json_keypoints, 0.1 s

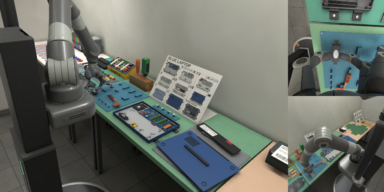R 384 398 23, 0 0 -100, 100 3 0, 18, tips 0 -22 158, 30 124 157, 0 19 160, -30 124 157. Base. Camera -224 -868 737, 56 68 -47, 79 -61 5
{"arm": {"points": [384.3, 397.1, 143.0, 365.7, 397.0, 23.0, 403.3, 398.1, 23.0], "thumb": [0.0, -21.7, 157.5], "index": [30.3, 124.4, 157.3], "middle": [0.0, 19.2, 160.0], "ring": [-30.3, 124.3, 156.8]}, "base": [0.0, 0.0, 0.000]}

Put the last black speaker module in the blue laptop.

{"arm": {"points": [384.4, 397.1, 143.0, 366.4, 397.0, 23.0, 402.6, 398.1, 23.1], "thumb": [0.0, -23.4, 157.6], "index": [30.3, 123.8, 157.5], "middle": [0.0, 17.9, 160.1], "ring": [-30.3, 124.4, 156.7]}}
